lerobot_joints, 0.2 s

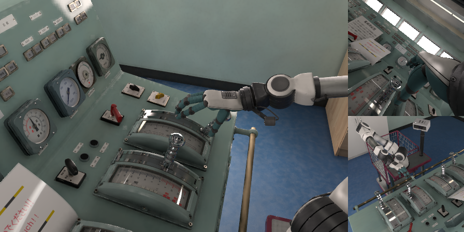R joints -41 -54 -66 141 13 10 -69, 618 -287 1128, 57 10 -82, 78 25 57, 96, tips 15 -12 123, 21 105 125, 4 106 125, -13 107 121. Camera 516 426 1680, 18 -78 -59, -97 -25 4
{"j1.pos": -41.5, "j2.pos": -54.4, "j3.pos": -65.9, "j4.pos": 140.7, "j5.pos": 13.1, "j6.pos": 9.6, "j7.pos": -69.3, "grip.pos": 100, "thumb_x.pos": 15.2, "thumb_y.pos": -12.0, "thumb_z.pos": 123.1, "index_x.pos": 21.2, "index_y.pos": 104.5, "index_z.pos": 124.6, "middle_x.pos": 3.7, "middle_y.pos": 106.0, "middle_z.pos": 125.4, "ring_x.pos": -12.7, "ring_y.pos": 106.5, "ring_z.pos": 121.3}

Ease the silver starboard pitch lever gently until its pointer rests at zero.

{"j1.pos": -36.4, "j2.pos": -53.6, "j3.pos": -61.9, "j4.pos": 139.1, "j5.pos": 16.0, "j6.pos": 14.8, "j7.pos": -69.7, "grip.pos": 100, "thumb_x.pos": 15.2, "thumb_y.pos": -11.4, "thumb_z.pos": 123.6, "index_x.pos": 21.2, "index_y.pos": 106.1, "index_z.pos": 124.4, "middle_x.pos": 3.8, "middle_y.pos": 106.2, "middle_z.pos": 125.4, "ring_x.pos": -12.6, "ring_y.pos": 106.7, "ring_z.pos": 121.2}
